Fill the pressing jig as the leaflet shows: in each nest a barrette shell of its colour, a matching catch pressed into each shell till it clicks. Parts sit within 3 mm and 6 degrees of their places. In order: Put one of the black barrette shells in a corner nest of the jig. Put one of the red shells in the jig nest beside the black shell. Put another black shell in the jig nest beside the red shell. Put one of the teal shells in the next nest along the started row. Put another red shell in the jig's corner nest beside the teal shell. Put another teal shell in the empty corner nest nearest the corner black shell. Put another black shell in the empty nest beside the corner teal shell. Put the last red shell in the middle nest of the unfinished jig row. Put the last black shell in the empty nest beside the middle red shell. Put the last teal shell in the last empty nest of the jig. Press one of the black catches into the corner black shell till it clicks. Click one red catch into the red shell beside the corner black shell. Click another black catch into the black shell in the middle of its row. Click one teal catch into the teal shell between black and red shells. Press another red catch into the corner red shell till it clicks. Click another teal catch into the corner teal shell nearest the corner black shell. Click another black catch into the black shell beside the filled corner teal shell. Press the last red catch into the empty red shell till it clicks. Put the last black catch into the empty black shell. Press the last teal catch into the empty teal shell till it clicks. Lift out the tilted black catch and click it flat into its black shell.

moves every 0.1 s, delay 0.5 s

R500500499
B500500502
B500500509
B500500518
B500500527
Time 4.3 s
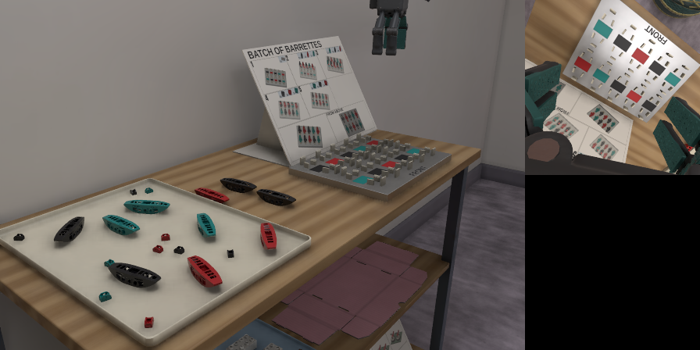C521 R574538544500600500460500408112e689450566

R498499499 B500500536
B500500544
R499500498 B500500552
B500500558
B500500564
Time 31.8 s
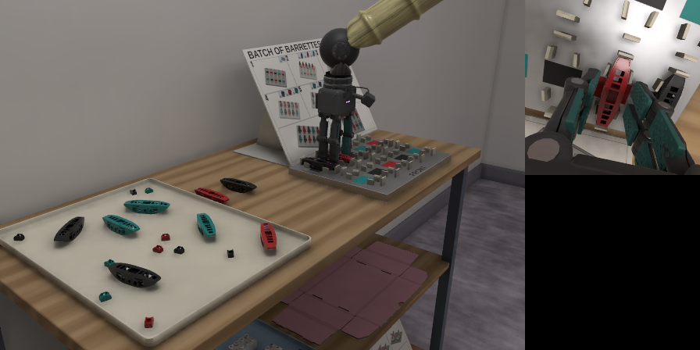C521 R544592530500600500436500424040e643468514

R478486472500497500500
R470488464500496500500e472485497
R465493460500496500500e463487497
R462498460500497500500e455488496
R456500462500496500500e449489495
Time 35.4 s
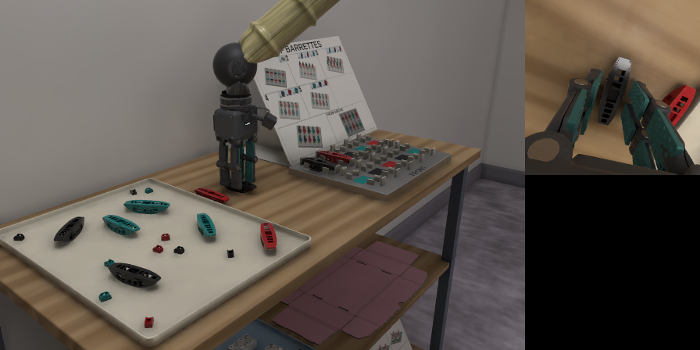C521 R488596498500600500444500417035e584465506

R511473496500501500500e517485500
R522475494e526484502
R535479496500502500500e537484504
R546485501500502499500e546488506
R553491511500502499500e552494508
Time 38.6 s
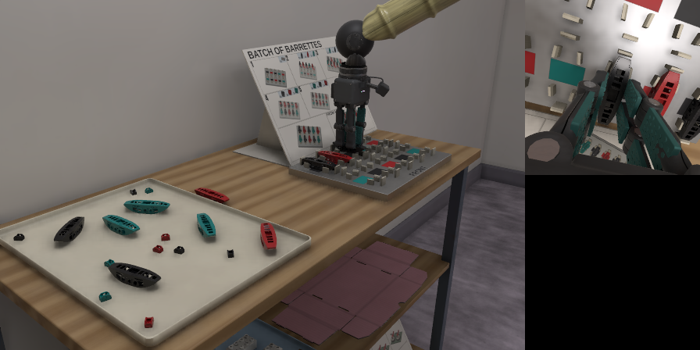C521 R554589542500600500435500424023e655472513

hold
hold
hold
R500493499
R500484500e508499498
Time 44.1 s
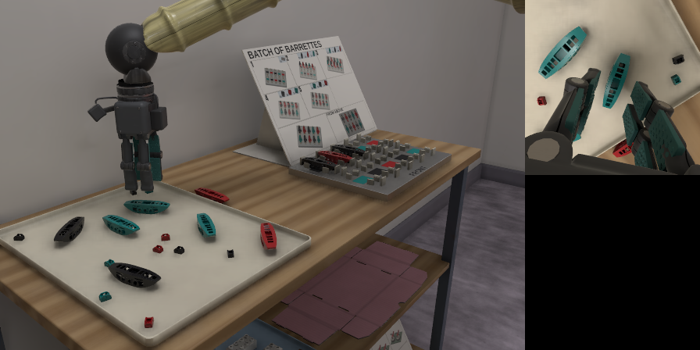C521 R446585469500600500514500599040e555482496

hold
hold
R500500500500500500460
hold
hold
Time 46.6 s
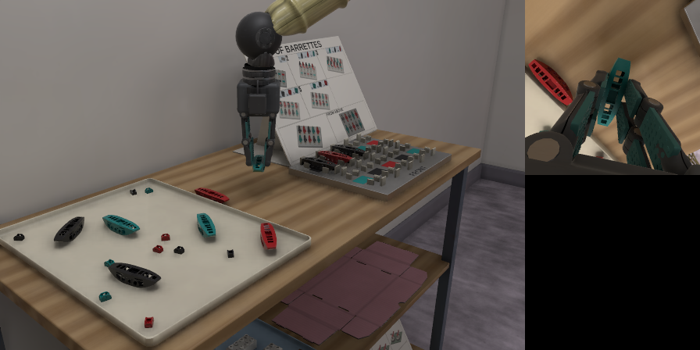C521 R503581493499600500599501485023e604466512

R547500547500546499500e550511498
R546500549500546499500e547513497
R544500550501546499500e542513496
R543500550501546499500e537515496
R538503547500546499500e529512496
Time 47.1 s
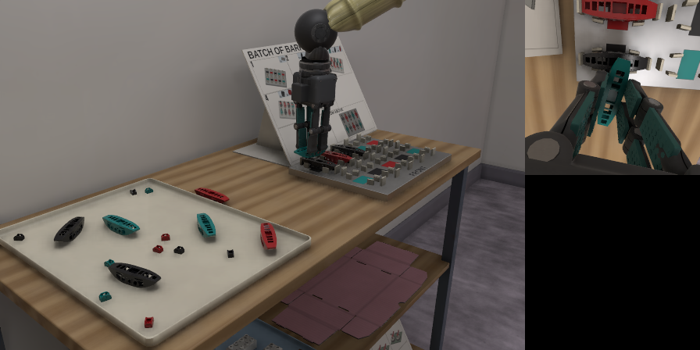C521 R531581514499600500553500415023e635467514

R533506543500544499500e520510497
R525508534501531499500e512509499
R518506524501516499500e509506499
R509503513501507499500e503503500
Re500501500
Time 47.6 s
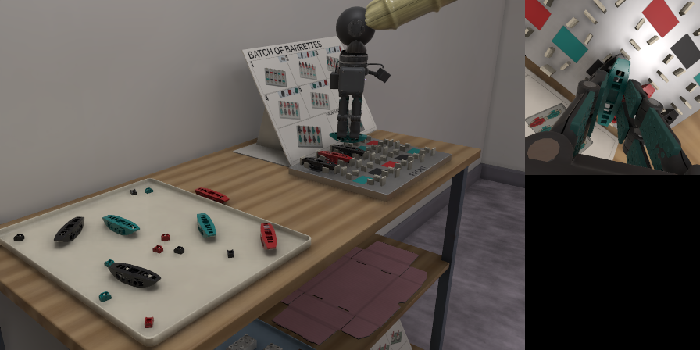C521 R555582540499600499470499405023e661475513

hold
hold
hold
hold
hold
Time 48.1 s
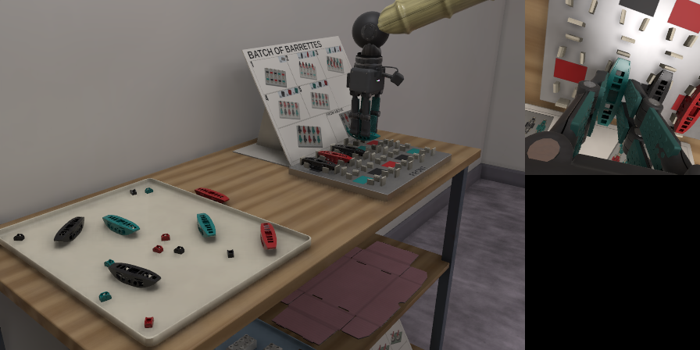C521 R565585554500600500435500424023e668480512

R499500499
R499499498
hold
hold
hold
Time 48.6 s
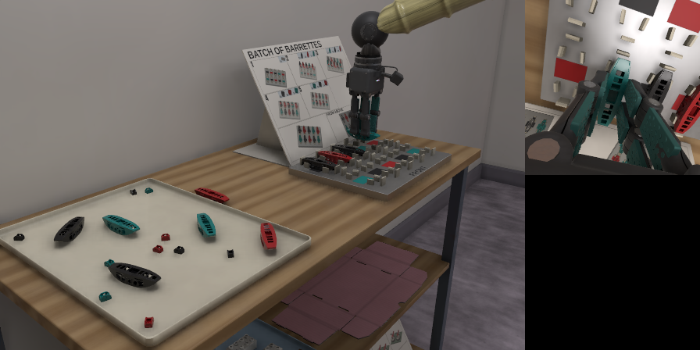C521 R565585553500600500435500424023e667479512

R500504500
R500508500
R500511500
R500512500
R500511499
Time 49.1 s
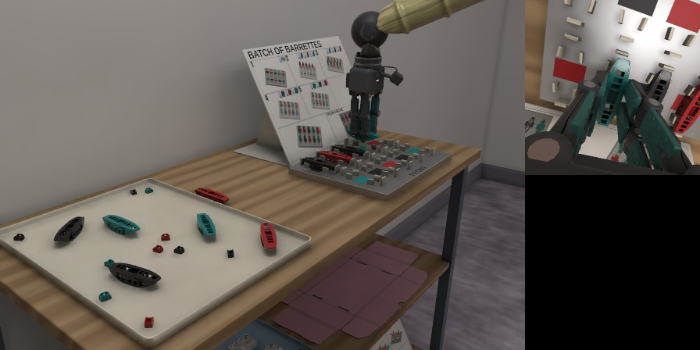C521 R565585553500600500435500424023e667479512

R500508499
R500504499
hold
hold
R500501499500500500517
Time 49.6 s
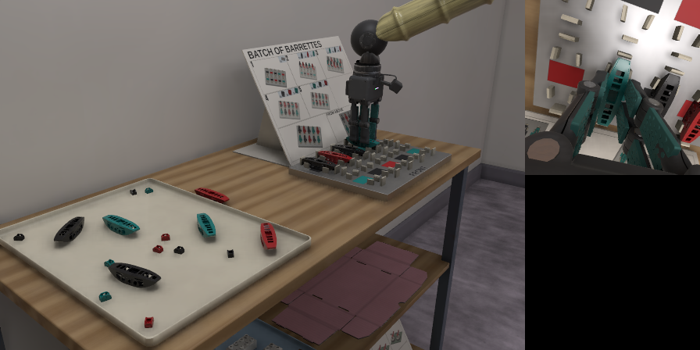C521 R565590553500600500435500424023e665480513

hold
hold
hold
R500494500
R500485500
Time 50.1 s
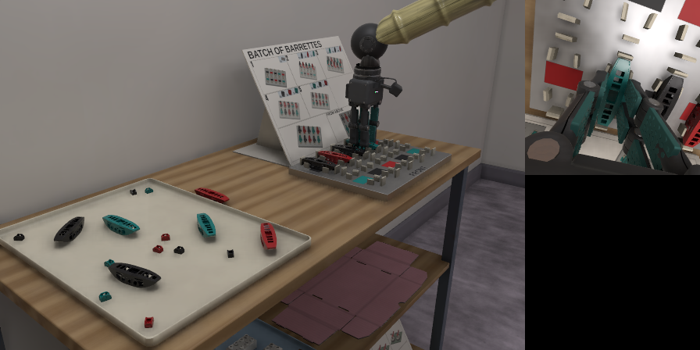C521 R565591553500600500435500424023e665480513

R497480494500501500500
R492480484500504500500e503496498
R485484471500508500500
R479488460500511500500
R475491451500513500500e482480499
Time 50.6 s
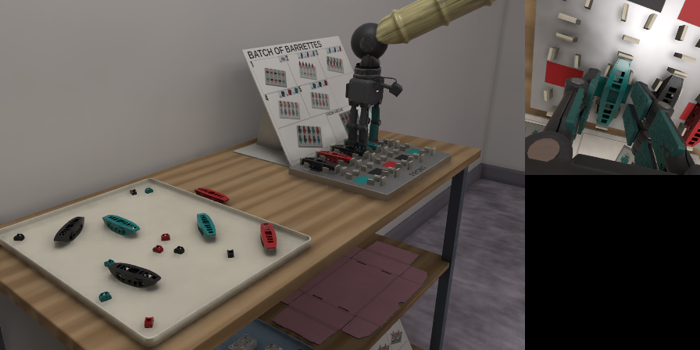C521 R565590554500600500435500424040e665480513

R473495446499514500500e477481500
R471499443499514500500e471481501
R470500443499513500500e466478500
R471500443499513500500e462478499
R470500442500514501500e457477497
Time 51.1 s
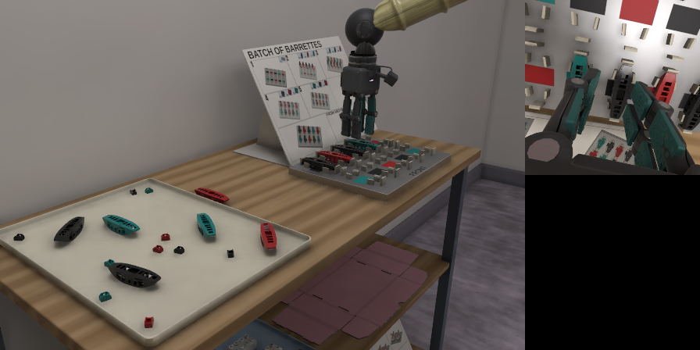C521 R558582540500600501426500433040e664475512

R469499441500514501500e453477495
R469499441499514501500e451479494
R469500442499514500500e448480492
R470500443499514500500e446481489
R470500442499513501500e445482486
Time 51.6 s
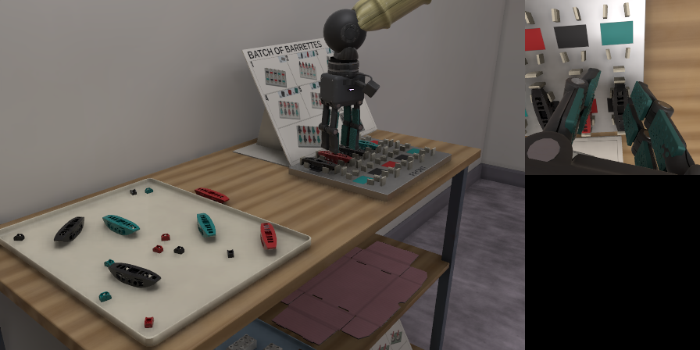C521 R544581513501600500412501452040e648463511

R469499443499513501500e445483483
R470500443499514501500e443485480
R469500442499514501500e442486476
R471501445499512500500e445489475
R474503450499509500500e450493476
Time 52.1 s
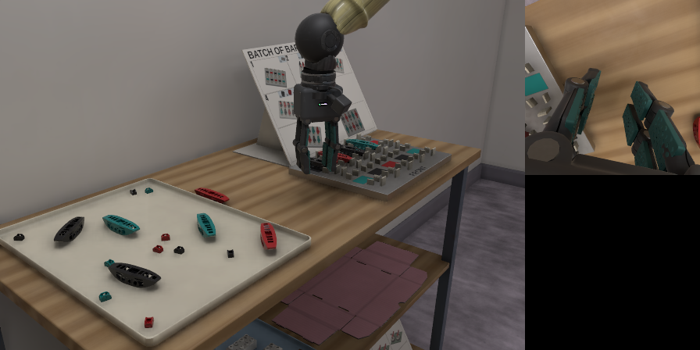C521 R526581478501600501402501479040e619450507

R478504458499506501500e459497480
R483504470e470500485
R489503482e482501491
Re493502497
R499500499
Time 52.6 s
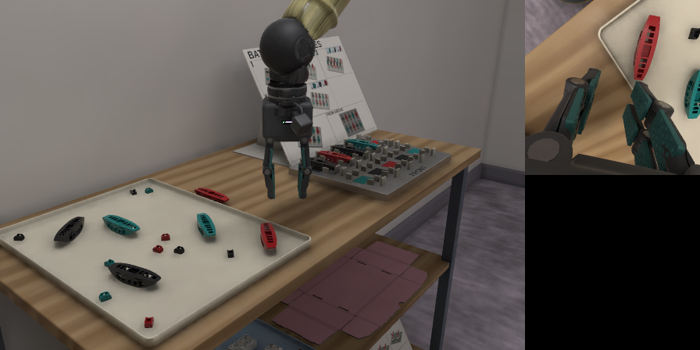C521 R510582448501600501400501503040e588442495

hold
hold
hold
hold
R499500500
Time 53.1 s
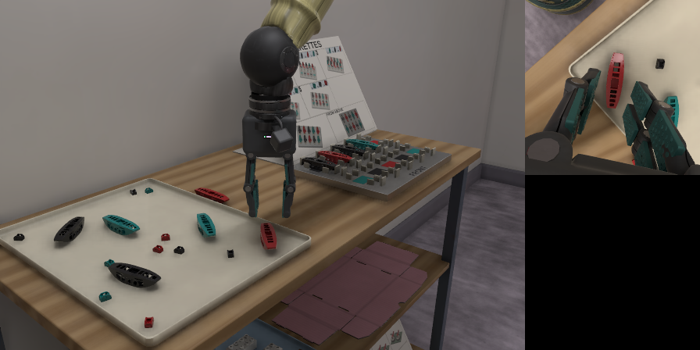C521 R504583437500600500400500507040e574441487

R499500501
hold
hold
hold
R499507499500490500500
R498515498500481500500e491514505
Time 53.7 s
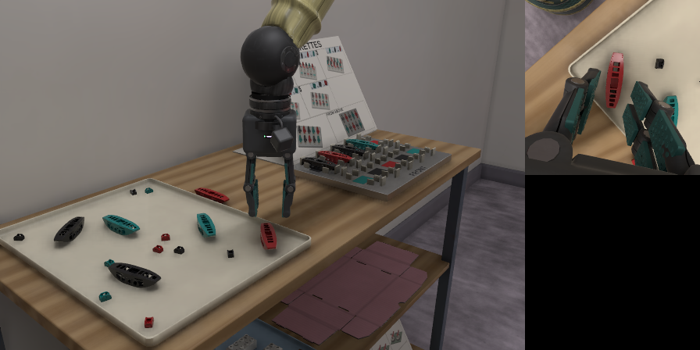C521 R504583437500600500400500506040e574441487

R499522498500486500500e487517504
R500525499e485515501
R500519499e488510499
R500510499e493506499
Re498502500
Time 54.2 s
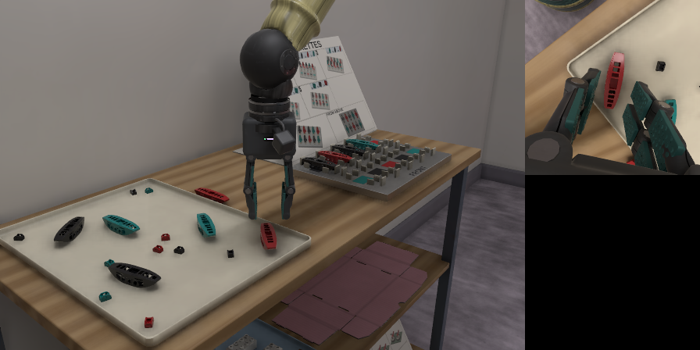C521 R504585437500600500400500496040e573442488

hold
R500500500
hold
R500500500500500500460
hold
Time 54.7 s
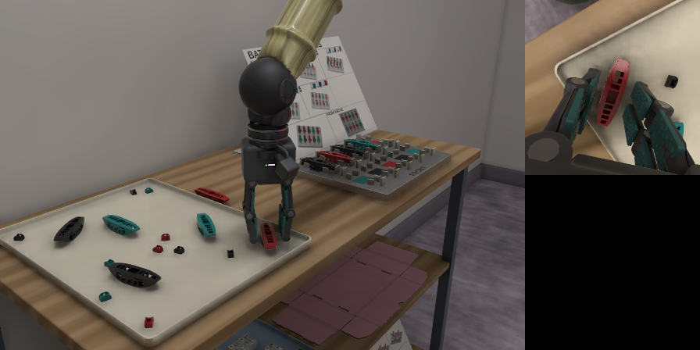C521 R504595437500600500401500488040e567448489

hold
hold
R500498500
R500488500
R501478501500499500500e515489501
R506475509501497500500e525489507
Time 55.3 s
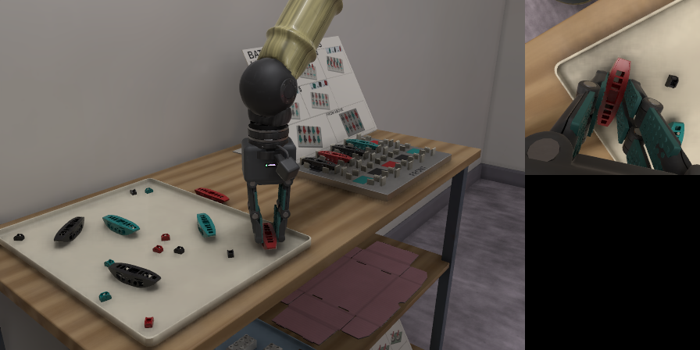C521 R504595437500600500401500488023e567449489

R512478520500496499500e533493513
R518482534500494500500e544497519
R524487544500491500500e553502524
R529493551500490500500e558507525
R531498554500490499500e558511523
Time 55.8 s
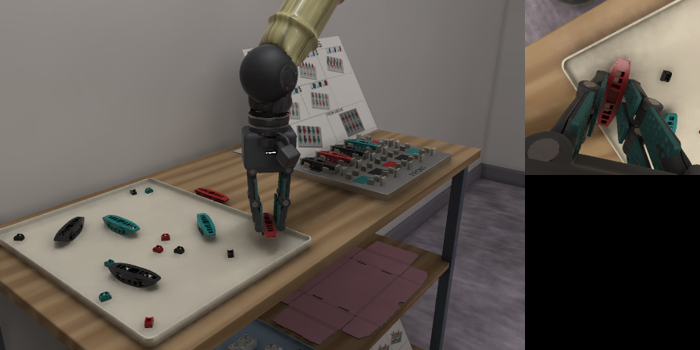C521 R504590437500600500401499488023e571446489

R531500556501490499500e558514521
R531500556501490499500e556515517
R531499557501490500500e557516514
R532500558501491500500e557518511
R532500557501491499500e553518508
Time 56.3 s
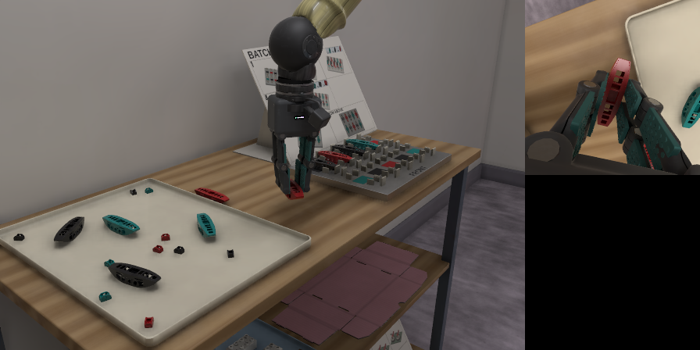C521 R516581459499600499404499473023e596446500

R531500557502490499500e551521506
R531499557502490499500e549522504
R531499557501490500500e546522502
R530499557501490500500e541521500
R530499557501490499500e537523500
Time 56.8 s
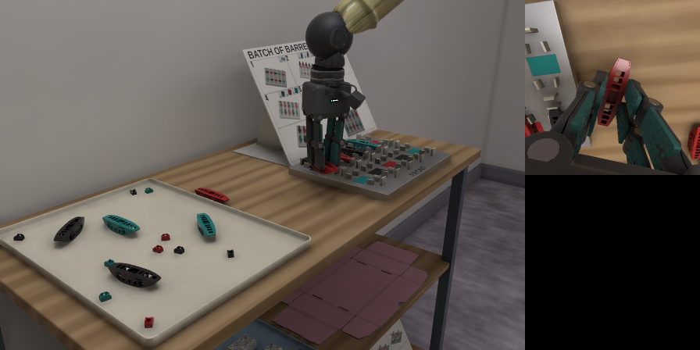C521 R534581490499600499410499456023e629455509

R531499558501490499500e533522499
R531500558502491499500e529520498
R531499557502491499500e524520498
R531499557501490499500e520519498
R528502553501492500500e514515499
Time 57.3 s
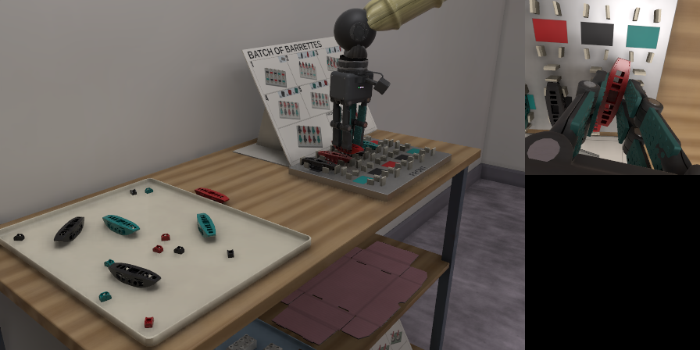C521 R551581521499600499420499440023e656468511

R525506547502495499500e508512500
R519506536502497499500
R513505524
R506501512
hold
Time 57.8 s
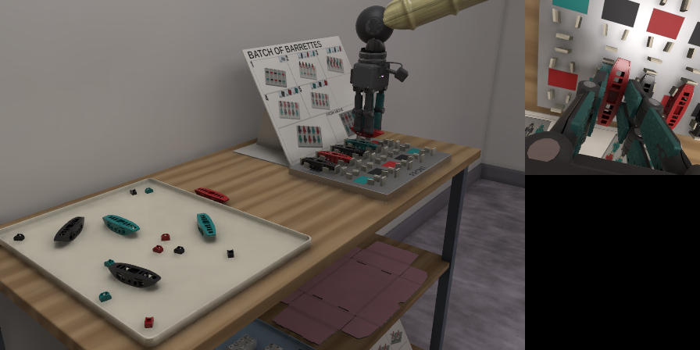C521 R568582551499600499433499426023e672480511

hold
hold
hold
hold
R498499497
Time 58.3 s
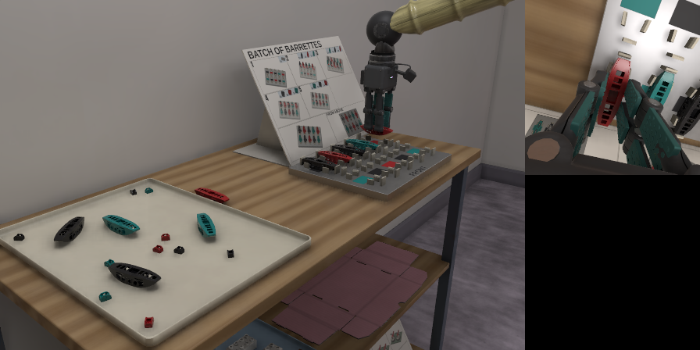C521 R576585566500600500435500424023e674484511

R498499497
hold
hold
R501501499
hold
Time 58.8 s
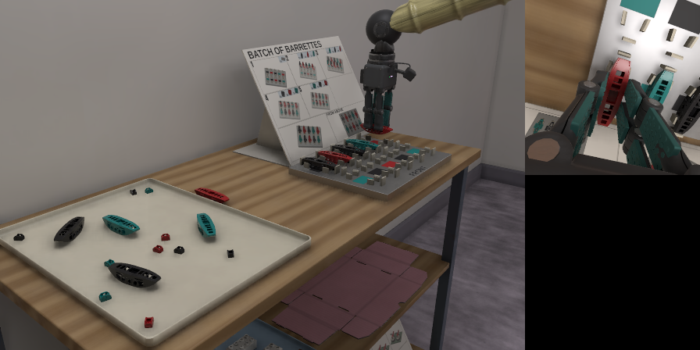C521 R576584565500600500435500424023e674483511

hold
hold
hold
hold
hold
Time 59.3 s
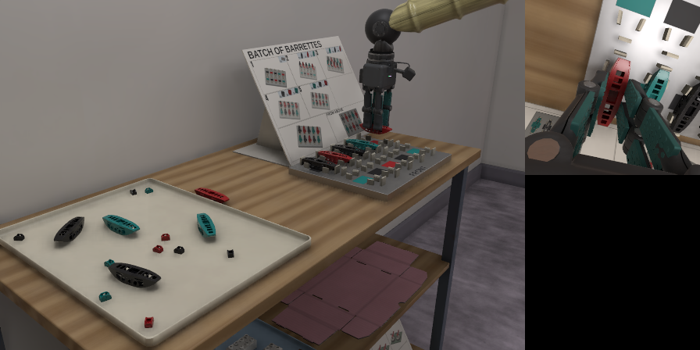C521 R575584564500600500435500424023e674483511

hold
hold
hold
R498503499
R498507500
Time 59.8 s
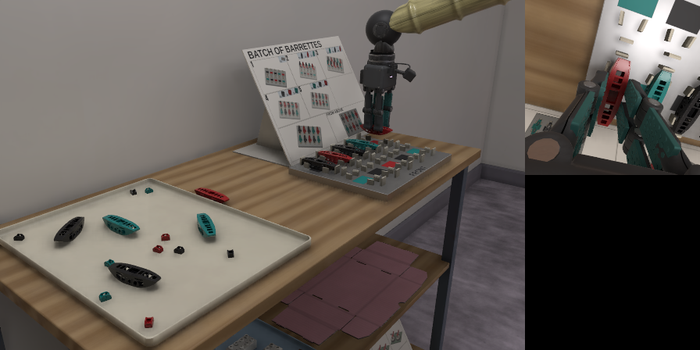C521 R575585565500600500435500424023e674484511

R499511500
R500512499
R500511499
R500508500
R500506499
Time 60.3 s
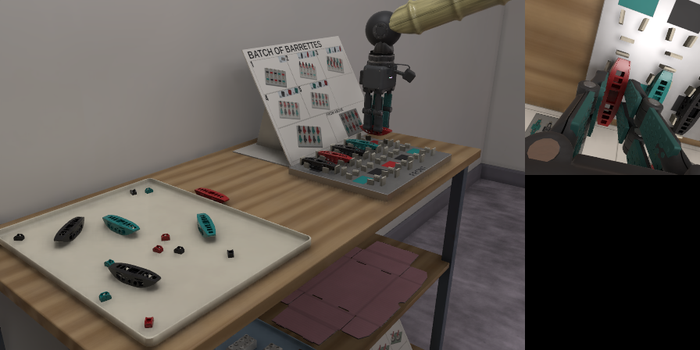C521 R575586565500600500435500424023e674483511

hold
hold
hold
hold
hold
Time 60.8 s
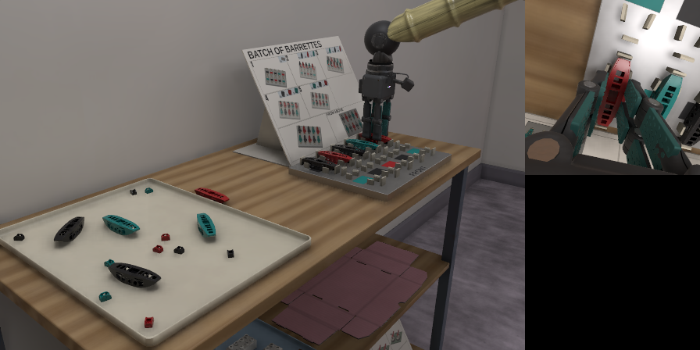C521 R575591565500600500435500424023e671484512

R500500501
hold
R500500500
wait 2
R500500499500500500517
hold
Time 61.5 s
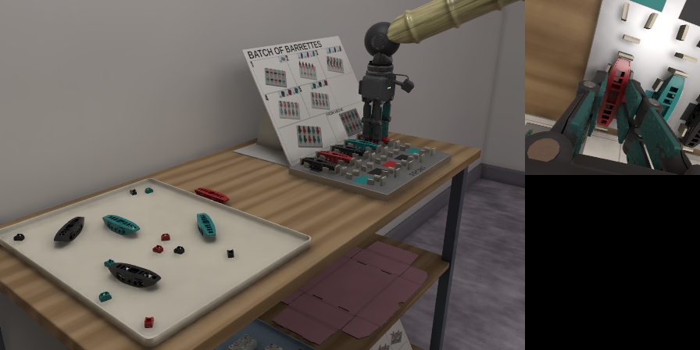C521 R575592566500600500435500424023e671484512

hold
hold
R500494499
R500485499e506501498
R495480494500496500500e506500498
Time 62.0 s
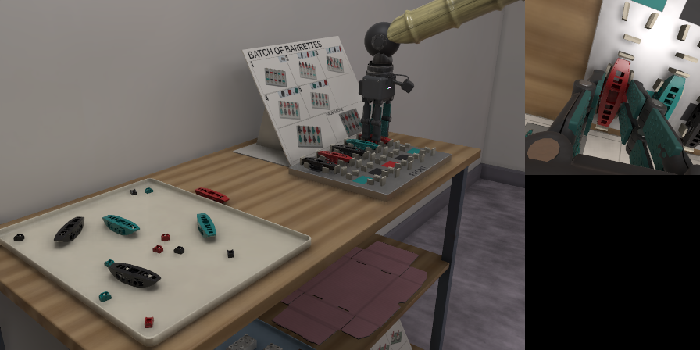C521 R575592566500600500435500424038e671484512

R489481485500490500500
R479484474500481500500
R470487462500473499500
R462490454500468499500e480485503
R458495449500467500500e475486504
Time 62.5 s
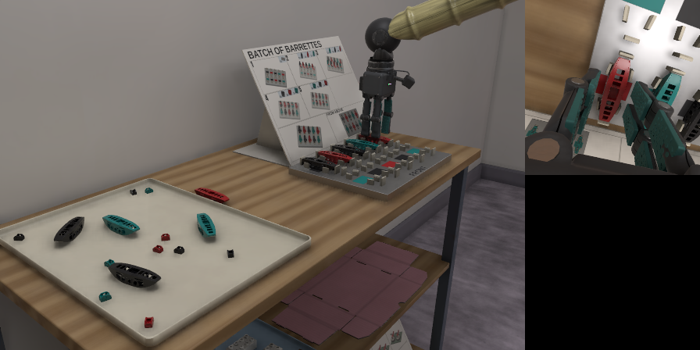C521 R575588566500600500436500423040e672484511

R456498448500467500500e469486505
R454499448500466500500e463485505
R453500449500467500500e459487505
R453501450499467501500e456489504
R454501454499467501500e454489502
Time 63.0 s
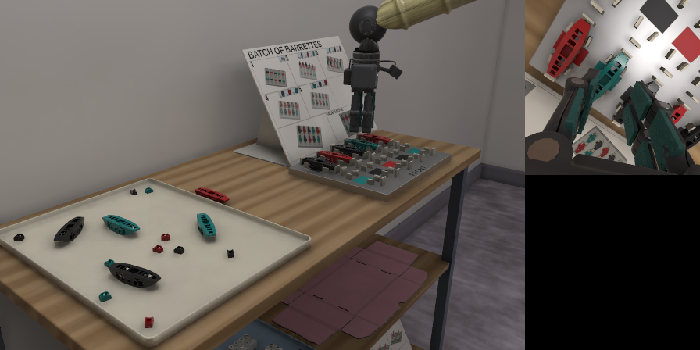C521 R561581548500600500475500403040e667478512

R455502456499466501500e451489500
R453502457499466501500e448492499
R450500455499467500500e446495498
R448499454500467500500e445497496
R448499456500467501500e444498493
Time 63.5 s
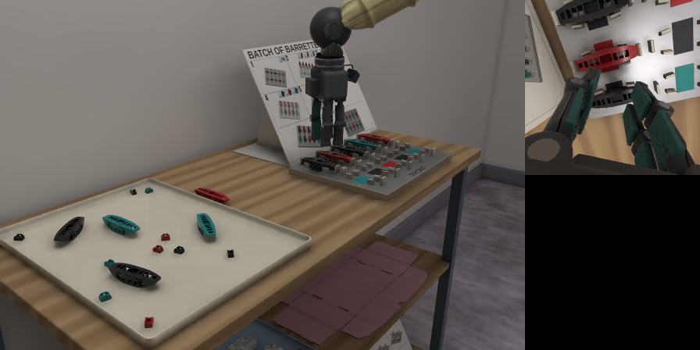C521 R538581523501600501531501405040e645468514

R448500458499467501500e444500491
R447500458499467501500e444503489
R446500459500467501500e445506487
R446499460500467501500e445508485
R444500461500467501500e446510483
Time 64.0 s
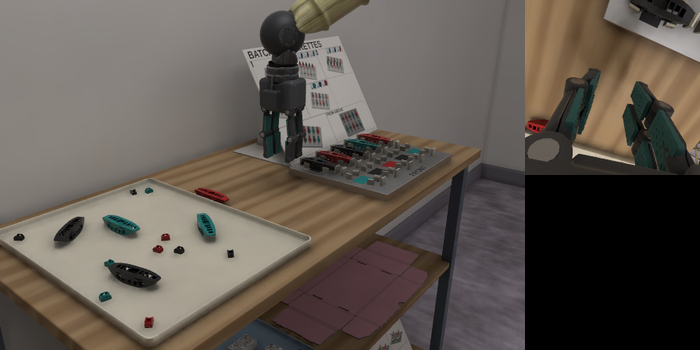C521 R512581498501600501581499442040e615463513

R443500462500466501500e446513481
R443500463500466501500e447515479
R442499464500467501500e449516477
R444501466500467501500e452518476
R449503470500467500500e457520477
